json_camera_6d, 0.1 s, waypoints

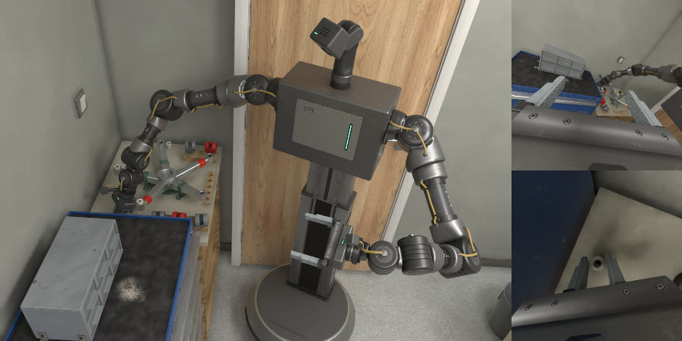R -559 198 1784, -40 83 38, -56 -55 62, 30. L 123 171 1168, -92 -22 31, 37 -75 55, 110. Base. Camera 1360, 4 -76 -64
{"right": {"position": [-0.559, 0.198, 1.784], "rotation": [-0.726, -0.032, -0.687, -0.560, -0.552, 0.618], "gripper": 0.030}, "left": {"position": [0.123, 0.171, 1.168], "rotation": [-0.109, -0.626, -0.772, 0.369, -0.747, 0.553], "gripper": 0.110}, "base": [0.000, 0.000, 0.000]}

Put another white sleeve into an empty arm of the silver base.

{"right": {"position": [-0.559, 0.197, 1.784], "rotation": [-0.726, -0.033, -0.687, -0.559, -0.553, 0.618], "gripper": 0.000}, "left": {"position": [0.123, 0.171, 1.168], "rotation": [-0.108, -0.626, -0.772, 0.369, -0.747, 0.554], "gripper": 0.110}, "base": [0.000, 0.000, 0.000]}
